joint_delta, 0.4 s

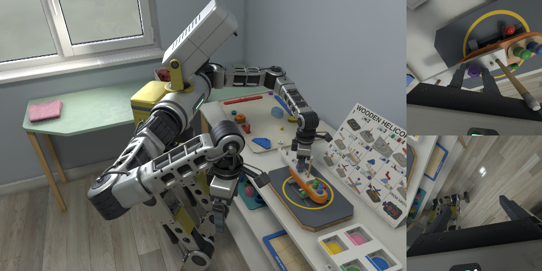R joints 132 82 -103 110 106 -115 30, 331 -400 340, 0 0 -100, 0 -100 0, 110. L joints 86 27 -97 85 87 -81 64, 487 105 108, 0 0 -100, 8 -100 0, 38. Torso joints 394. Base. Camera 476 -904 917, -30 77 -57, 94 34 -4

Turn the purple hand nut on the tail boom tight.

R499501499501499502500500 L502500494501502506180483 T501 B500500500
